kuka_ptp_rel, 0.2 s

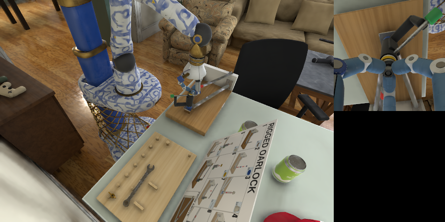R joints 28 6 30 113 -3 62 -132, 430 4 914, 0 1 -100, -72 70 1, 10, tips 0 -15 133, 11 6 132, -10 6 132. Torso joints 395. Base. Camera 605 -555 1407, -32 60 -74, 87 49 2

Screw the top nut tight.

PTP_REL {A1 -0.07, A2 0.00, A3 -0.09, A4 -0.06, A5 0.02, A6 0.06, A7 0.89}
GRIP(0.0)
SET_thumb({thumb_x 0.0, thumb_y 3.9, thumb_z -3.3})
SET_index({index_x -3.8, index_y -2.7, index_z -3.8})
SET_middle({middle_x 3.7, middle_y -2.4, middle_z -3.7})
